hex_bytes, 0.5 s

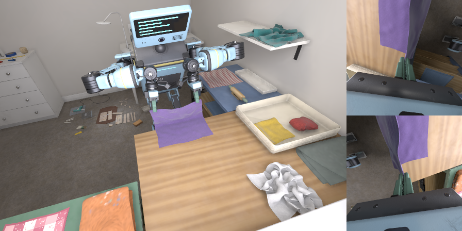R -155 583 785, -3 97 -24, 24 -23 -94, 2. L 91 584 849, 14 97 -20, -23 23 95, 2. Base. Camera 1488, -5 63 78, 100 8 0

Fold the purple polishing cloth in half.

8A3B2EA5CB758047B5FDF7874A7A7C4947F9853FFF800800800
